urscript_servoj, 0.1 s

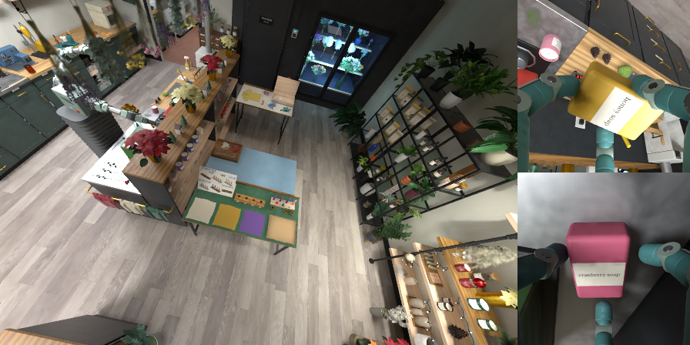R joints 79 81 -126 44 -86 71 -147, 223 -798 130, -18 -11 -98, -5 -99 12, 71, tips 0 -44 146, 38 22 147, -38 22 147. L joints 121 32 -87 94 -104 99 116, 530 80 583, 35 -29 -89, 22 95 -22, 53, tips 0 36 146, 29 -15 146, -30 -16 146. Torso joints 506. Base. Camera -822 -2177 1896, 57 8 -82, 39 -90 18
servoj([1.3741, 1.4213, -2.2047, 0.7755, -1.5060, 1.2419, -2.5632]) # right
rq_move(127) # right
set_thumb([0.000, -0.044, 0.146]) # right
set_index([0.038, 0.022, 0.147]) # right
set_middle([-0.038, 0.022, 0.147]) # right
servoj([2.1169, 0.5560, -1.5150, 1.6441, -1.8119, 1.7298, 2.0195]) # left
rq_move(160) # left
set_thumb([0.000, 0.036, 0.146]) # left
set_index([0.029, -0.015, 0.146]) # left
set_middle([-0.030, -0.016, 0.146]) # left
set_torso([0.506])
set_base([0.000, 0.000, 0.0000])

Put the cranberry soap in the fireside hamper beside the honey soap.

servoj([1.3379, 1.4107, -2.2010, 0.7603, -1.4672, 1.2194, -2.5691]) # right
rq_move(187) # left
set_thumb([-0.001, 0.021, 0.141]) # left
set_index([0.018, -0.008, 0.142]) # left
set_middle([-0.014, -0.002, 0.139]) # left
set_base([0.000, 0.000, 0.0001])
